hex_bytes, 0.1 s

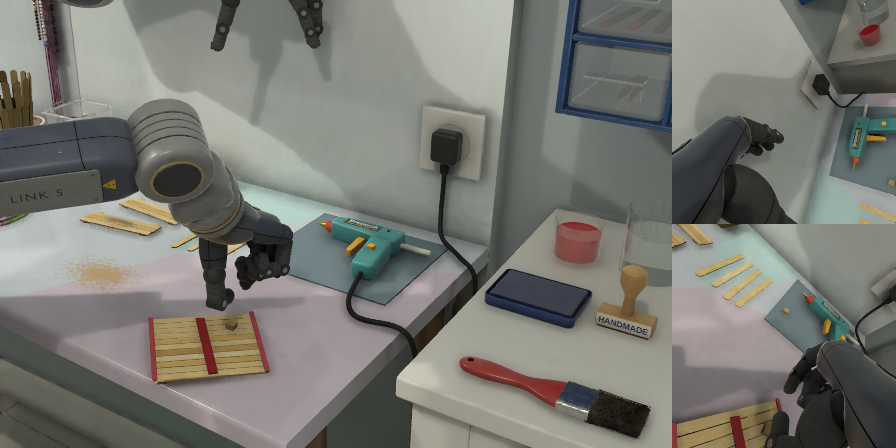R -99 452 764, 0 100 0, 46 0 89, 10, tips 17 29 106, 18 64 108, 7 44 71, -10 41 62, -21 39 57. L -83 230 1011, 0 100 0, -97 0 -22, 96, tips 15 12 123, 21 -106 124, 4 -106 125, -13 -107 122, -28 -104 102. Camera 1199, 0 43 90, 100 -1 0

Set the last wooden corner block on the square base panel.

83E8FE7D5800800800E3D800800800800800800800800800800800800800800800800800800800800800000800800800800800800800800800800800800800800800
